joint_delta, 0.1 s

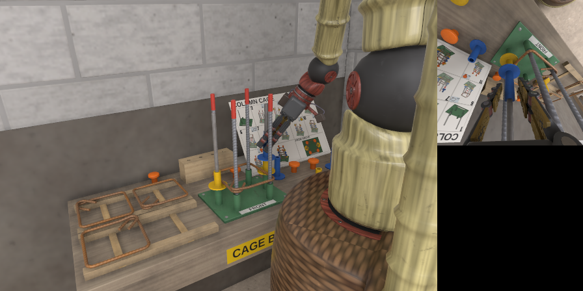R joints 58 7 43 105 70 36 -136, 418 -336 181, 55 15 -82, -26 97 0, 38. Torso joints 222. Base. Camera -25 481 518, 58 -74 -35, -80 -60 -5

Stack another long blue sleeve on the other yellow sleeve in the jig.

R510494496507490505502500 B500500500
